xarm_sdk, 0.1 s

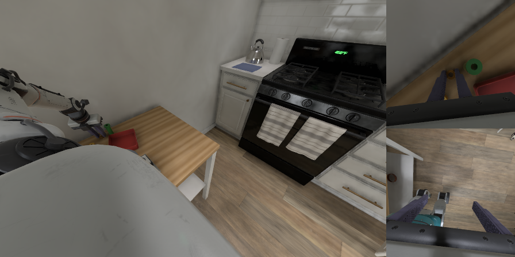R 313 -203 355, 0 0 -100, 0 -100 0, 128. L 128 837 16, 14 25 -96, 87 -49 0, 25. Base. Head 45 42. Camera 129 59 562, 53 52 -67, 71 -71 0
right.set_servo_cartesian([312.5, -203.2, 355.2, -180.0, 0.0, 0.0])
right.set_gripper_position(850)
left.set_servo_cartesian([127.6, 837.5, 16.2, -179.9, -16.5, 60.4])
left.set_gripper_position(164)
base.move(0.0, 0.0, 0.0)
head.move(44.9, 41.9)

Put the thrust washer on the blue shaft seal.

left.set_servo_cartesian([127.6, 837.5, 28.2, -179.9, -16.5, 60.4])
left.set_gripper_position(1)
base.move(-0.3, 0.0, 0.0)
